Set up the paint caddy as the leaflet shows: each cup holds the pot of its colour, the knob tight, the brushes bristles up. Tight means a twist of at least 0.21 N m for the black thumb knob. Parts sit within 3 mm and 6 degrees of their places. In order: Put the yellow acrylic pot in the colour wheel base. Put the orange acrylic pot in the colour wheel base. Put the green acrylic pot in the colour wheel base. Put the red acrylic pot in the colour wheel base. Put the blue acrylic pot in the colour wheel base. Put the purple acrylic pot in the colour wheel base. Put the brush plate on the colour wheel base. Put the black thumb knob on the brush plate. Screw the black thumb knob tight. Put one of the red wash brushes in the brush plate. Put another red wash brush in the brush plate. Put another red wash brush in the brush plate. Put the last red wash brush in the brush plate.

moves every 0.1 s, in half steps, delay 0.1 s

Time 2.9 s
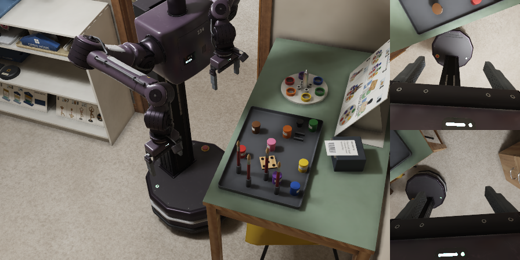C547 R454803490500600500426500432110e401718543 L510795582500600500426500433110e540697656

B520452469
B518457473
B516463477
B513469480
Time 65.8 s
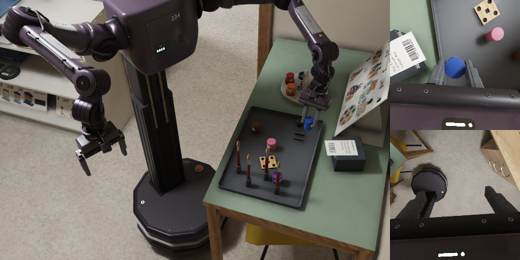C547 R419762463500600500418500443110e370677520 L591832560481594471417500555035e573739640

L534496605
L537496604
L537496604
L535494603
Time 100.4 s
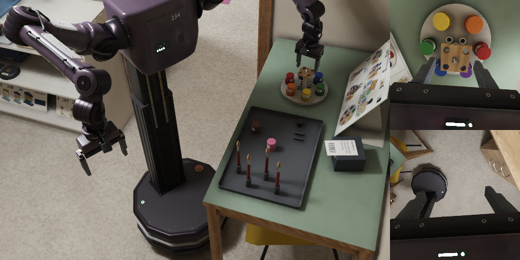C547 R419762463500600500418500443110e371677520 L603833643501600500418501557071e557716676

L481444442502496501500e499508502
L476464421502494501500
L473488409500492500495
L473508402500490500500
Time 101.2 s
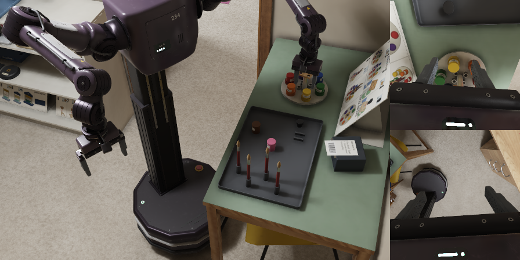C547 R419762463500600500418500443110e371677520 L594830607500600501411500546062e564726668

L476558421500490500500
L483564432498492499495
L485564446498492499500
L490556466498494499495
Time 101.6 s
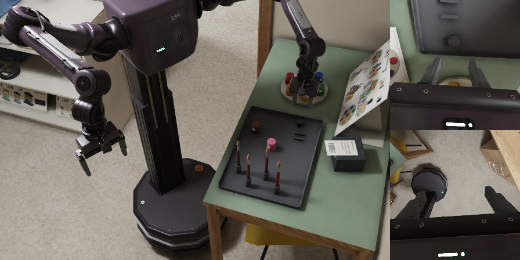C547 R419762463500600500418500443110e371677520 L590843591500600500408500539052e569738654

L492544482
L495530491
L496518498500500500500
L498508499e503500488
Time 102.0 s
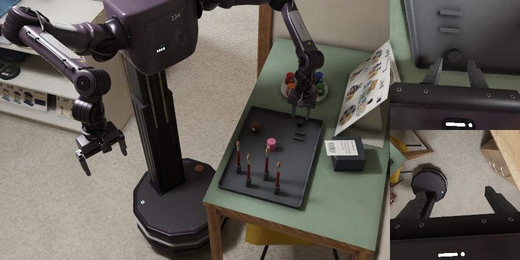C547 R419762463500600500418500443110e370677520 L588853586500600500407500538047e570745648

hold
L500498500500500500497
hold
hold
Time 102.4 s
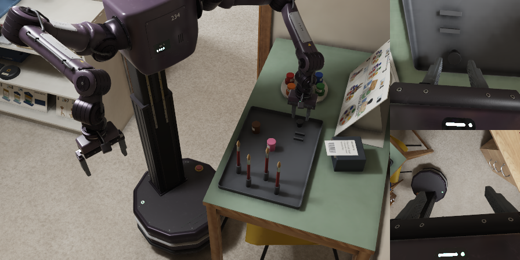C547 R419762463500600500418500443110e370676520 L588853586500600500407500538047e570745647

hold
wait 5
L498498504
hold
hold
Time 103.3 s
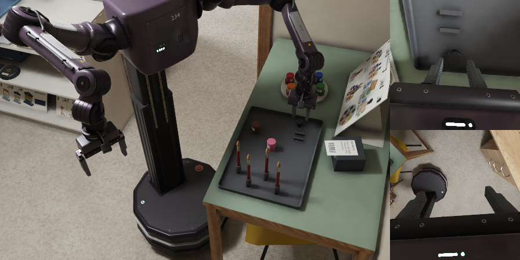C547 R419762463500600500418500443110e370676520 L589853587500600500407500538044e570745647

hold
L500510500498500499500
L501524498
L500534500
L500536500
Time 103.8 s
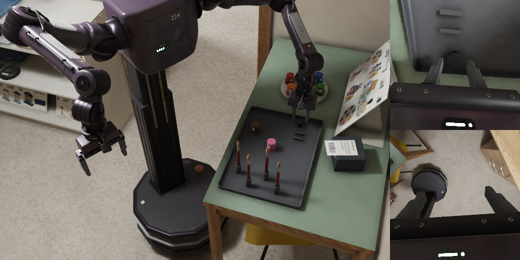C547 R419762463500600500418500443110e370676520 L589856586500600500407500537044e570746646

L499528502
L497516501
hold
hold
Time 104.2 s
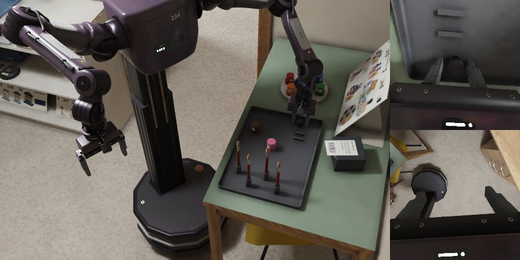C547 R419762463500600500418500443110e370676520 L589862586500600500407500538044e570749644

L499498502500500500495
hold
hold
hold
hold
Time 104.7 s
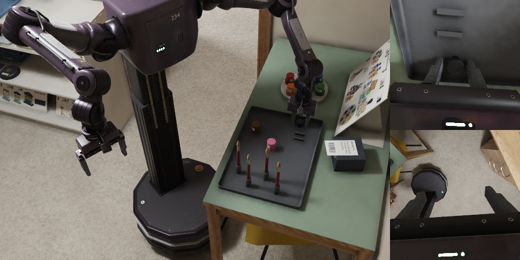C547 R419762463500600500418500443110e370676520 L589862586500600500407500538044e570749644

L497498501500500500495
hold
L499498502500500500495
hold
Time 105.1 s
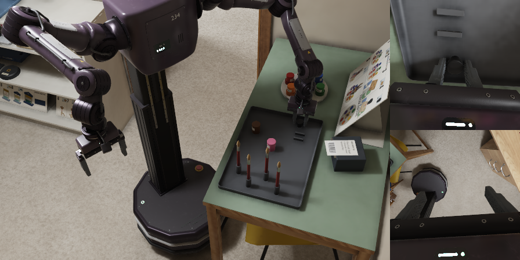C547 R419762463500600500418500443110e370676520 L589862586500600500407500538034e570749644

L499500502498500499495
hold
L497500501500500500495
hold
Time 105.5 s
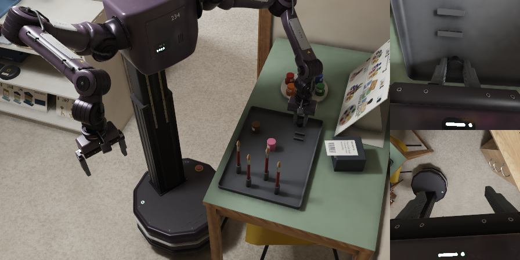C547 R419762463500600500418500443110e370676520 L589862586500600499407500538029e570749644

hold
hold
L499484502
L499466502
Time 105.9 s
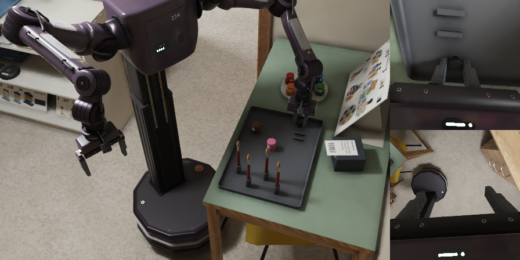C547 R419762463500600500418500443110e370676520 L589862586500600500407500538029e570749644

L500444506500496500500
L497426512500490500500
L499414528500484500500
L505412545500480500500
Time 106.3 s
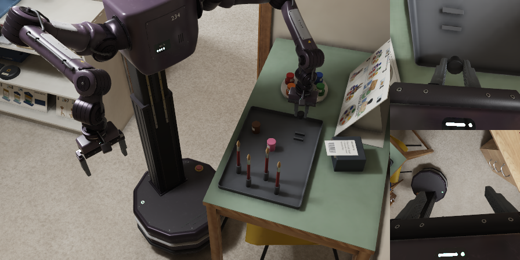C547 R419762463500600500418500443110e370676520 L589849588500600499405501533029e570744649

L512420561500478500500
L515430573499476502500
L519440584501474503500
L522446589502474501500
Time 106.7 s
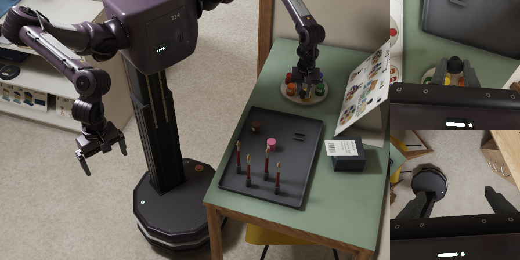C547 R419762463500600500418500443110e370676520 L592832602500600499401500515029e567731662

L521452591500476500500
L523458592500474500500
L523470596500472500500e463462541
L525484597500472500500
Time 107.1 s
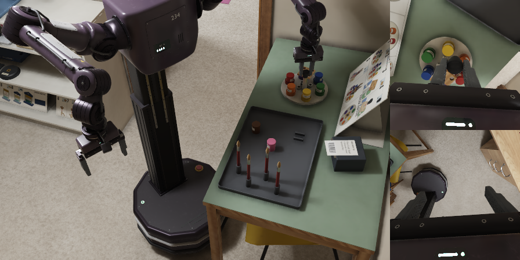C547 R419762463500600500418500443110e371676520 L597822622500600500400500495029e559719674

L523508585500474500500
L520528573500478500500
L514538551500484500500
L509536532500490500500
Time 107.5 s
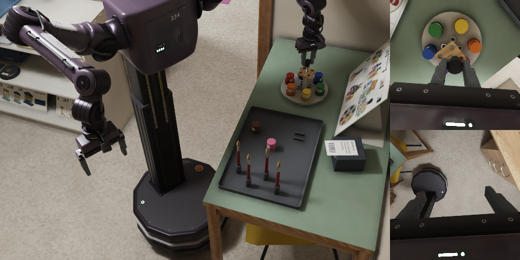C547 R419762463500600500418500443110e371677520 L602825640500600500403500477029e554714679

L503528514
L500516506
L497508503
hold
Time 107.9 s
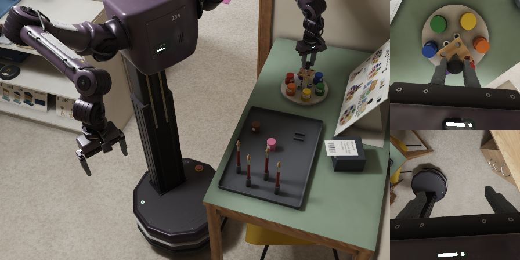C547 R419762463500600500418500443110e371677520 L604831643500600500403500474029e555715678

hold
hold
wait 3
L496496500
hold
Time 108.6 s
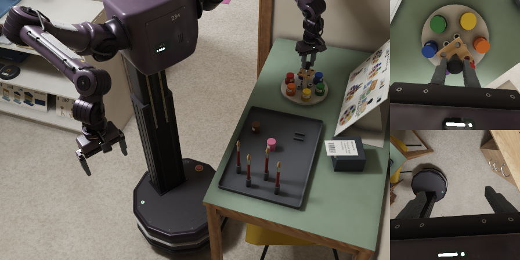C547 R419762463500600500418500443110e371677520 L603831643500600500403500474029e556716678

hold
hold
L498504499499498497500
L498510499
L497510501500498500500
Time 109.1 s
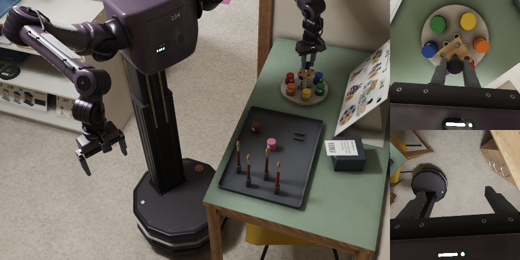C547 R419762463500600500418500443110e371677520 L603831643500600499404500474029e555715678

L499508502
L497510501
L497510501
L497514503
